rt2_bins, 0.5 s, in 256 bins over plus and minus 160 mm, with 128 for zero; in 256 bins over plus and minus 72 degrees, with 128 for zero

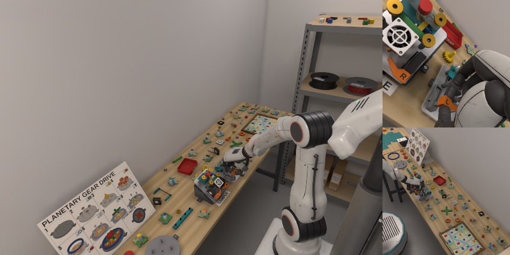R 467 -257 57, -1 -18 -98, 100 2 -1, 5, tips 25 48 154, 26 83 156, 9 64 89, -14 61 80, -31 59 72. Base. Camera 0 631 1004, 54 -65 -54, -80 -60 -8

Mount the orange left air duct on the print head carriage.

0 129 129 128 128 128 128 255 128 128 128 128 128 128 128 128 128 128 128 128 128 128 128 128 128 128
